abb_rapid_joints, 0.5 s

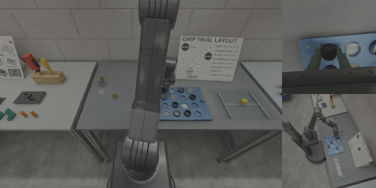R joints 11 41 98 2 33 -13, 507 -151 37, 12 0 -99, 0 -100 0, 38. Torso joints 451. Base. Head 0 49. Camera -90 -1 670, 66 0 -75, 0 -100 0
MoveAbsJ [11.3,41.3,98.3,2.1,33.5,-13.1], vmax, fine, tool0;
g_MoveTo 38.1;
Set_torso [451.5];
Set_base [0.0,0.0,0.0];
Set_head [0.0,48.8];

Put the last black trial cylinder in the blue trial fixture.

MoveAbsJ [11.4,41.4,98.3,2.3,33.4,-13.3], vmax, fine, tool0;
g_MoveTo 52.1;
Set_base [0.0,-0.1,0.0];
Set_head [-0.2,48.7];
